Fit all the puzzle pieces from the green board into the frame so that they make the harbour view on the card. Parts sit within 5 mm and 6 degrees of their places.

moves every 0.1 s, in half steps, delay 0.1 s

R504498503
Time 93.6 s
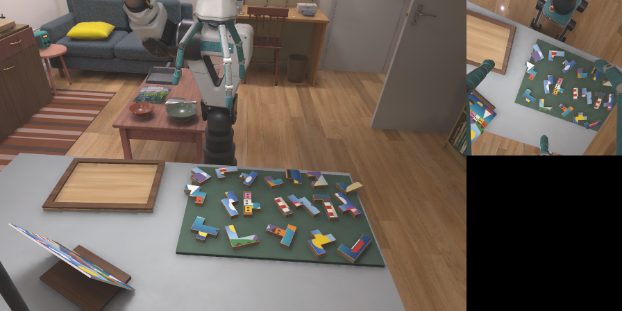C535 R493570429500600500598500482175t500404700i583548700m417548700e421499482

B500504500
B500514500
B500529500
B500543500
B500553500
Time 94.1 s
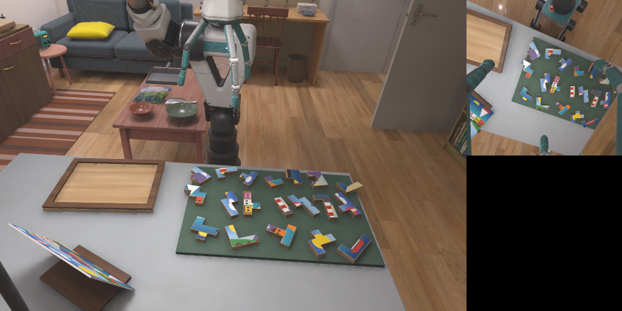C535 R502570427501600500598499481175t500404700i583548700m417548700e433499480

B500559500
B500561500
B500559500
B500554500
B500545500
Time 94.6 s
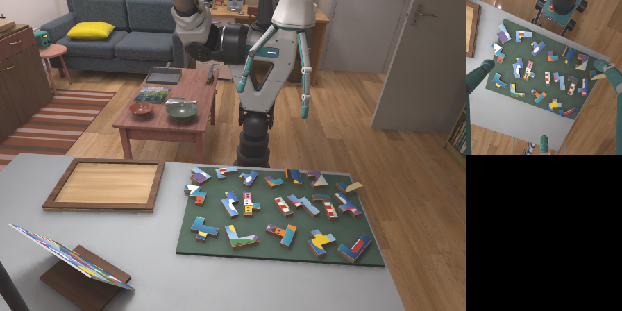C535 R534571421500600500598500482175t500404700i583548700m417548700e459499475

B500534500
B500521500
B500509500
hold
hold
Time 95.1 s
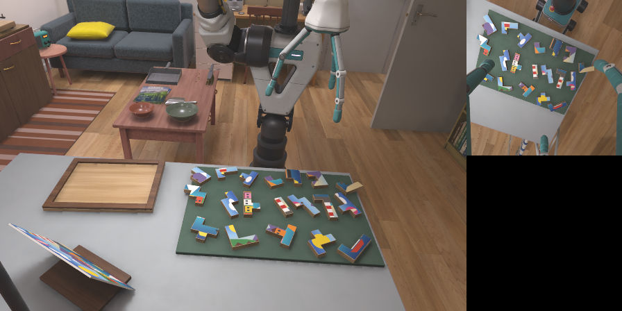C535 R547571419500600500598500482175t500404700i583548700m417548700e472499473

hold
hold
hold
hold
hold
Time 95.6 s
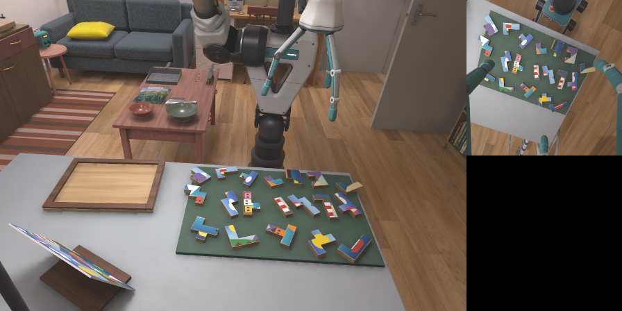C535 R545570419500600500598500482175t500404700i583548700m417548700e473499473

hold
hold
R504498501
R508502489t500506500i495497500m505497500
R511508477t500512500i490494500m510494500
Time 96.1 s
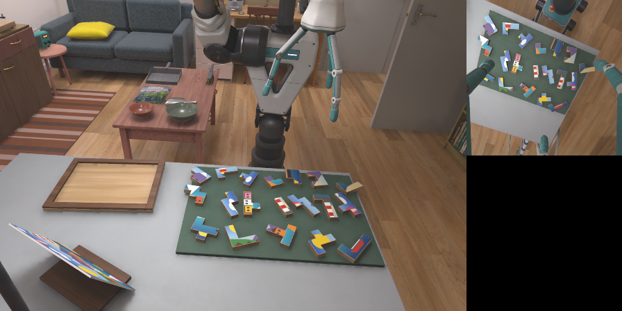C535 R546570419500600500598500482175t500406700i581547700m419547700e474499472

R516518464t500511500i490494500m510494500
R519526456500498500500t500511500i491495500m509495500
R521536453t500511500i490495500m510495500
R522546447t500511500i491495500m509495500
R523560443t500511500i491495500m509495500
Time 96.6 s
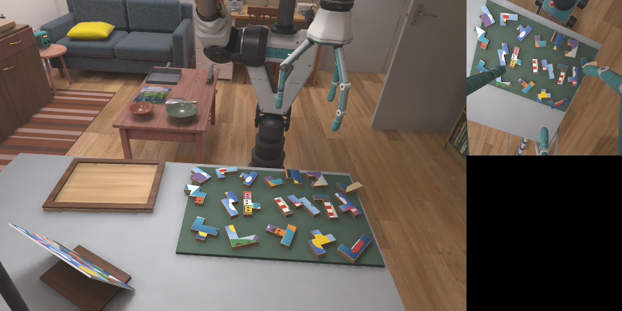C535 R549576410500600501598500482134t500427700i564537700m436537700e478503466

R523574439498498502500t500511500i491494500m509494500
R526586435t500511500i491494500m509494500
R526596435498498500500t500511500i490494500m510494500
R526608437t500511500i490495500m510495500
R523614439500498500500t500511500i490495500m510495500
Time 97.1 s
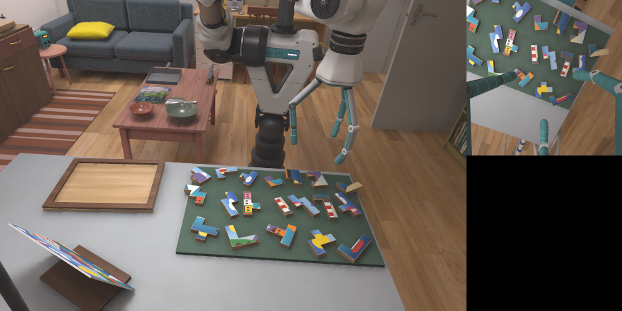C535 R553593397500600500599500483097t500446700i548528700m452528700e485513455

R523620443t500512500i490494500m510494500
R522622447498498500500t500512500i490494500m510494500
R521622453498498500500t500512500i490494500m510494500
R518618460t500512500i489494500m511494500
R513610468498498500500t500512500i489494500m511494500
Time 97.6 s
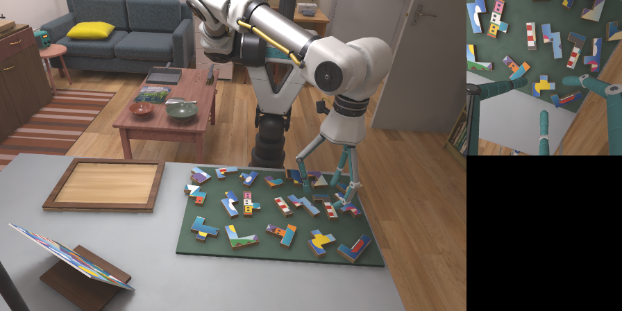C535 R557618386500600501599500485059t500466700i532518700m468518700e491528445

R512600473498498500500t500506500i491495500m509495500
R509586481t500504500
R508570487t500505499i496498499m504498499e506554477
R507546493t500501500i499499500m501499500e503542482
Rt500499500e498530488
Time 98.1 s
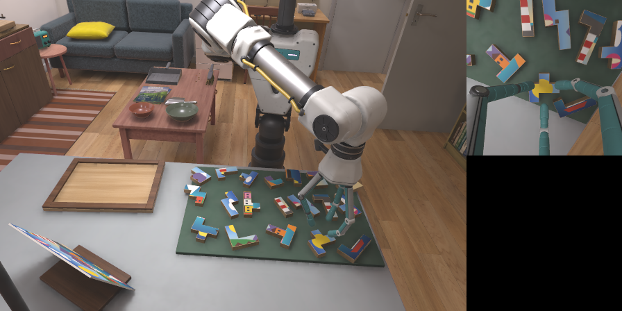C535 R558635382500600500599500485037t500476699i522513699m478513699e494538440

R502508500
hold
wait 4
R504496503
R506496503
hold
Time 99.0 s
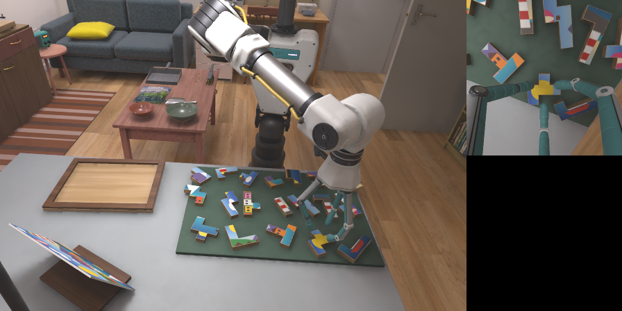C535 R558636382500600500599500485039t500474700i522513700m477513700e493540439

hold
hold
hold
R502514502
R502532500500498500500
R502540500
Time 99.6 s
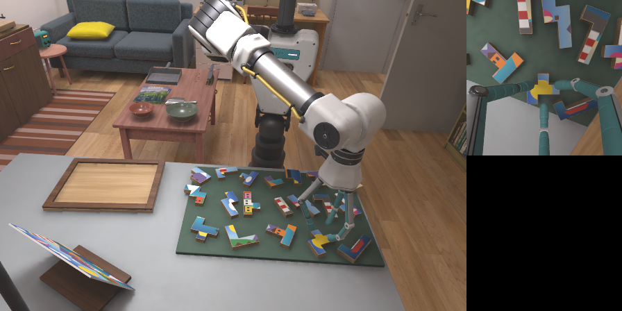C535 R559636382500600500599500485039t500474700i522513700m477513700e493540439

R502536500
R502526502
R502518502
R502510502
hold
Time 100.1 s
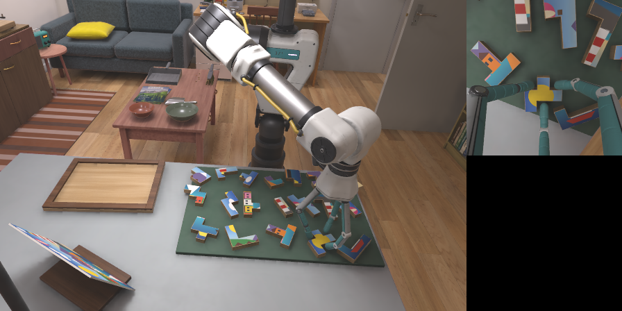C535 R559643382500600500599500486039t500474700i522513700m477513700e494543438

hold
Rt500503500i497498500m503498500
Rt500505500i495497500m505497500
Rt500505500i495497500m505497500
Rt500503499i496498499m504498499
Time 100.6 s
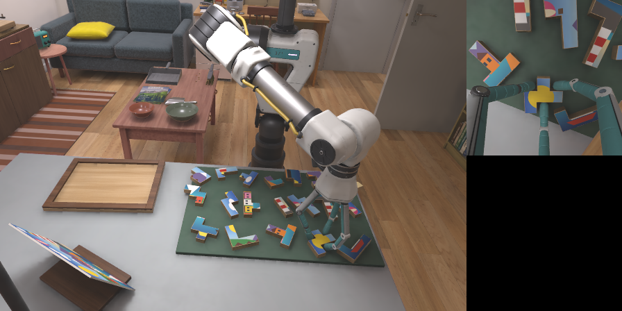C535 R559644382500600500599500486032t500477700i520511700m480511700e494544438

hold
Rt500503499i497499499m505497498
Rm504498499
hold
Rm504497499
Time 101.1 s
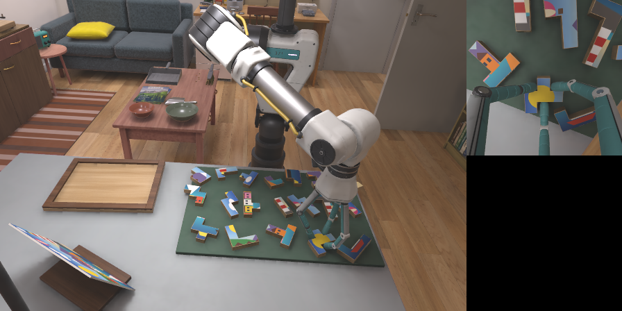C535 R559644382500600500599500486028t500480699i517509699m482511700e494544438

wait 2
R502484502
R502466502
R491448505500496500500
R476438511500492500500
R449444517500484500500
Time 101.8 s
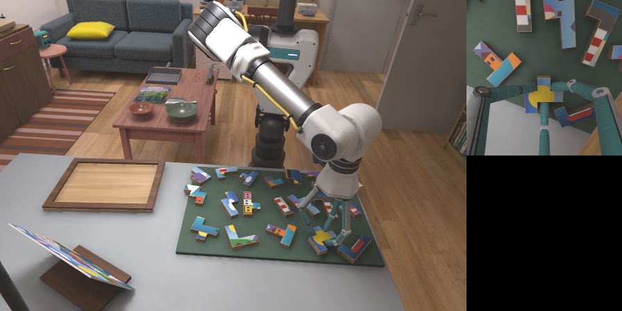C535 R558639382500600500599500487028t500480699i517509699m482511700e492540439

R421456525500478500500
R392470532500468500500
R368482541500462500500
R354488545500456500500
R347492548502454502500e367486549
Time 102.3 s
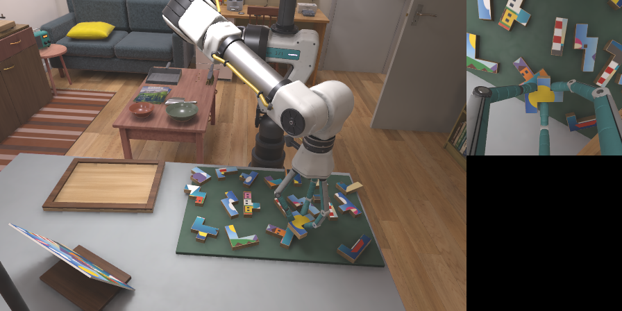C535 R542632386501600499600499503028t500480699i517509699m482511700e476534443

R345494548502454502500e368492557
R345496548502454502500e369500563
R345498548502454502500e368510569
R347498548502454500500
R347498548502454500500e369540577
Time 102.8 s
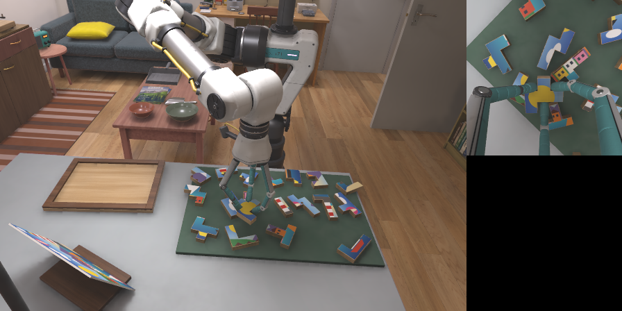C535 R508631396500600500593500537027t500480699i517509699m482511700e444533458

R347498548500454500500
R345500548500454502500
R345502548500454502500
R345502548500454502500
R348502546502454502500
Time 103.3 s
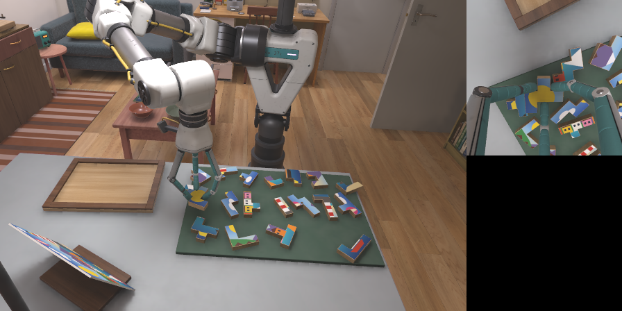C535 R480631404501600500579500562027t500480699i517509699m482511700e424539472

R351504546502456502500e421556597
R360506544502458502500
R377512538500464502500
R398518531500470502500
R428526524500478502500
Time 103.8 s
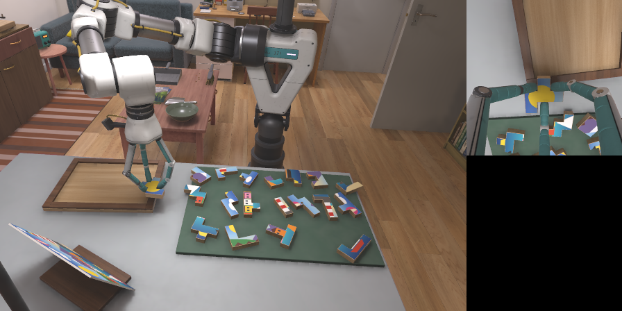C535 R448633413501600500555500583027t500480699i517509699m482511700e408551494

R453530515500484502500
R476524509
hold
R499504504t500501500i497501500m504496499
hold
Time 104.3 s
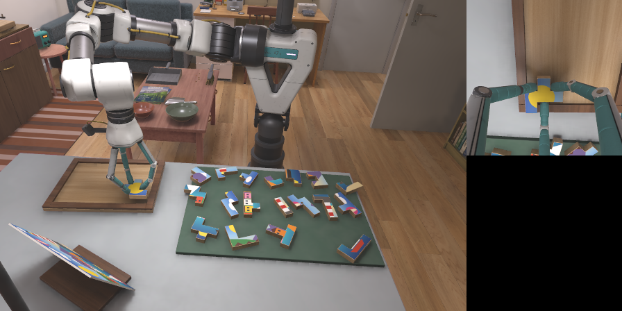C535 R440638416500600500548500588028t500480699i517509699m482511700e405554497

Rt500502500i498499499m504497499
hold
hold
R502502502
R500506502
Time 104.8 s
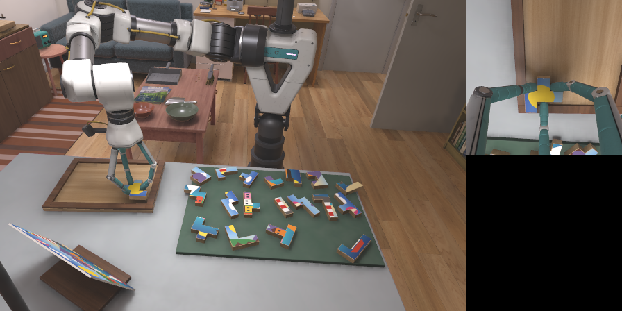C535 R440638416500600500548500588027t500480699i517509699m481511700e405554498

R500510502
R500512502
R502514502
R502514502
R504512503
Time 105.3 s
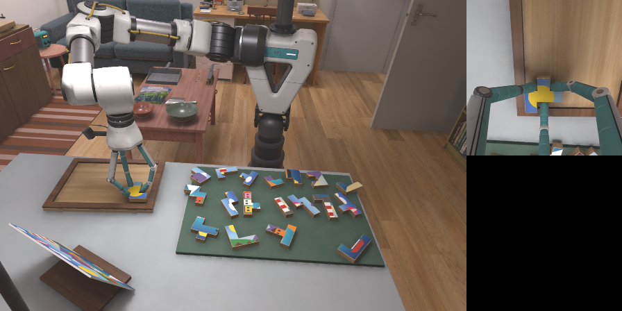C535 R440641416500600500548500588027t500480699i517509699m481511700e405555497

R504510503m504498499
R504506503t500500499i500501500m503499499
Rt500497500i503502500m499500499
Rt500496501i504503501m497501500
Rt500496501i504503501m497501500
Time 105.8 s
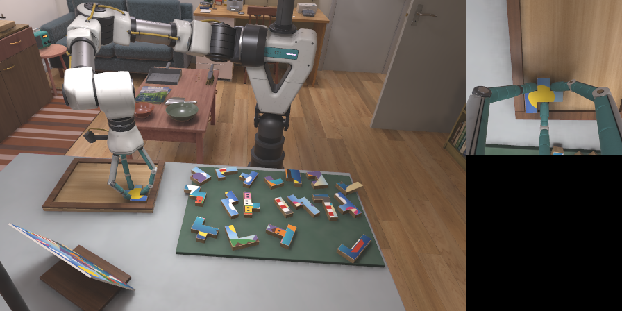C535 R440643416500600500548500588031t500478699i519510699m481511699e405555497

Rt500498500
Ri501501500
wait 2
R502478500t500498500i501501500m499501500
R504458501
R516448498500496500500i501501500m499501500
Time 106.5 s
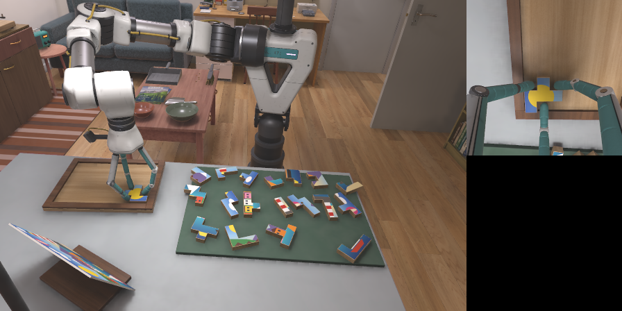C535 R440641416500600500548500588039t500474700i522513700m478513700e405555497

R533452499500494500500
R562464491500488500500e516474474
R589474487500484500500
R624484480500476500500
R651490476500472500500
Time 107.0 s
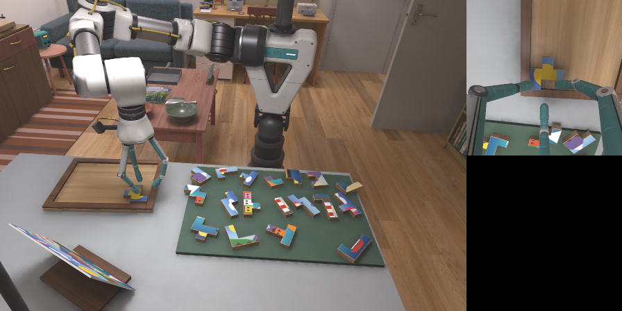C535 R449634414500600500542500591040t500473700i523513700m477513700e407551494

R670494475500468500500e561474402
R676498476500466500500e572476396
R672500475500466500500e578482396
R663504478500468498500e581486403
R642510481500474498500
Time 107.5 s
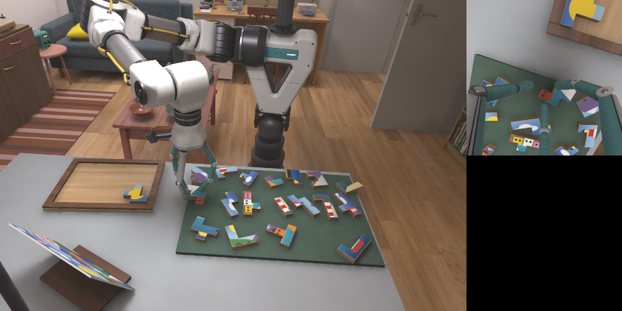C535 R485634409499600500519500598040t500473700i523513700m477513700e424545470

R618514483500478498500
R586520491500484498500
R557524494
R533520499498494500500
hold
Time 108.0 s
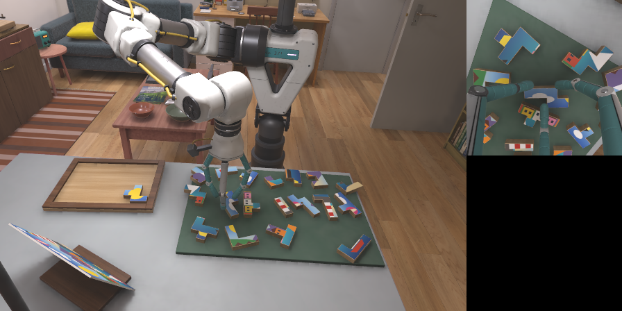C535 R501638406500600501508499600040t500473700i523513700m477513700e433545460

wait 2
R502498500
hold
R502500500
R502510502
R504520503
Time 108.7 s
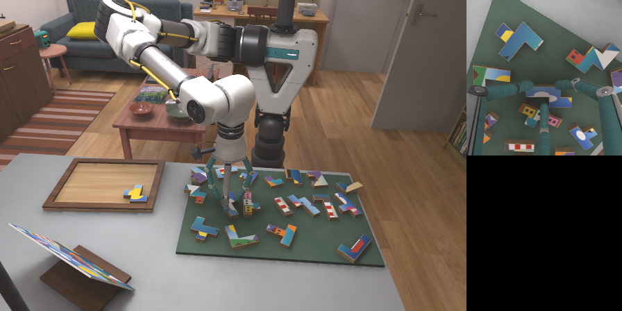C535 R502639406500600500507500600040t500473700i523513700m477513700e434546459

R504526503
R504524501
hold
R502508502
hold
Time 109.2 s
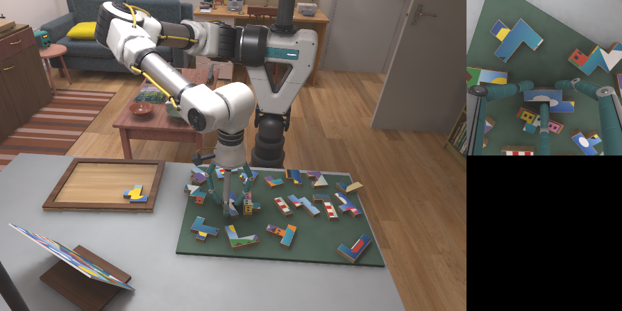C535 R502644406500600500507500600040t500473700i523513700m477513700e434548458

Rt500503500i497498500m503498500
Rt500505500i495497500m505497500
Rt500505500i495497500
Rt500502499i497498499m502498499
Rt500502499i497498499m503498499
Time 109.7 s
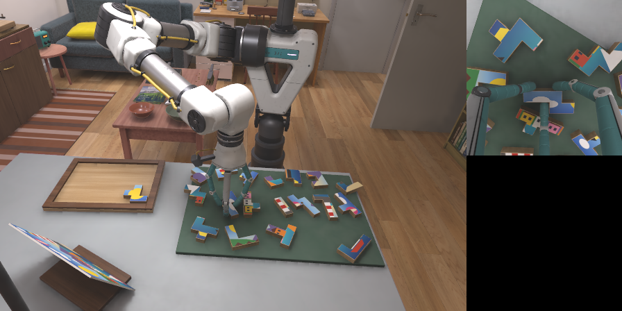C535 R502644406500600500507500600030t500478700i518511700m481511700e434548458

Rt500502500i497498499m504498499
Rt500502500
hold
hold
R502482500
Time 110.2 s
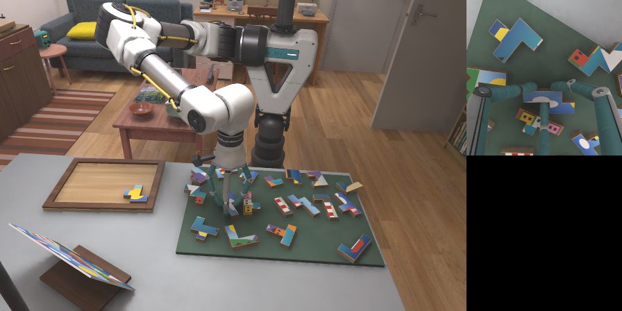C535 R502644406500600500507500600028t500480699i517509699m481511699e434548458

R502464502500502500500
R491446503500508500500i497500500
R477438505500520500500
R452444509500536500500e467474542
R428456511500556500500
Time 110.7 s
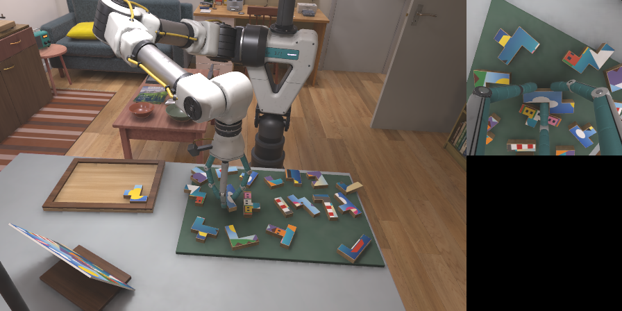C535 R499635406500600500516500599028t500480699i517509700m481511700e432544462

R400472517500576500500
R378482520500594500500i498501499
R361490522502604500500m503497499
R355492523502610500500i498500499m503498499e432506591
R355496523502612500500e436514589
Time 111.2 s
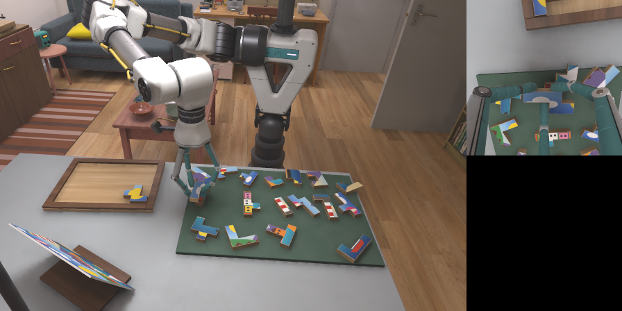C535 R475632410501600500570500571028t500480699i517509699m481510700e419543477

R355498523500612502500e439534584
R355500523500612502500m504498499
R355502523500612502500
R359504523502608502500
R367506521502602502500e462546565
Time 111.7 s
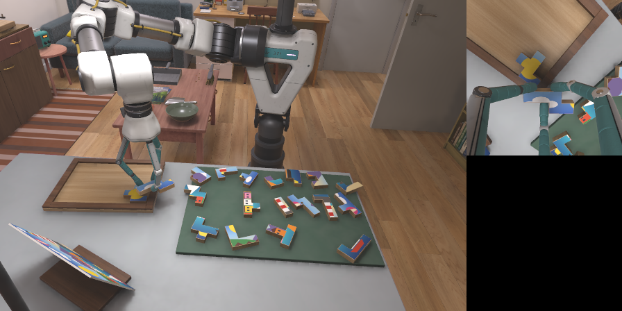C535 R446632414500600500600500502028t500480699i517509699m481511700e408549494

R386510519502588502500e470542554
R407516516500574500500e477534543
R431526512500554502500
R456530508500536502500
R477526505500520502500
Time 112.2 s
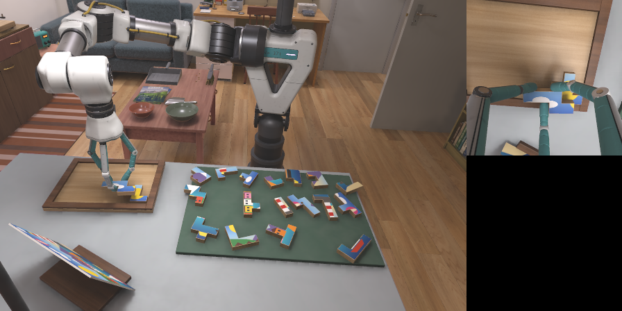C535 R428635416500600500590500457028t500480699i517509699m481511700e404555502

hold
hold
R502498502
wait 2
R502502502
R499506504500498500500
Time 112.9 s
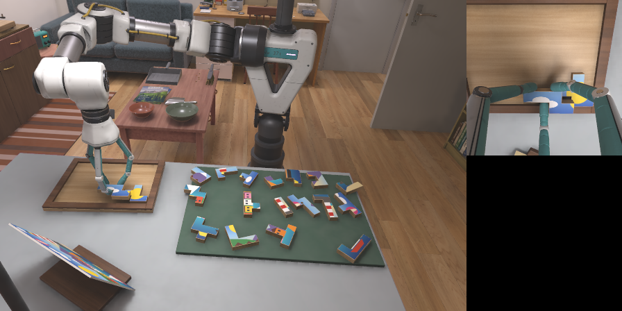C535 R426638417500600500587500451028t500480699i517509699m481511700e403556503

R499510504
R500510502
R504506503
R506504503
R505504505
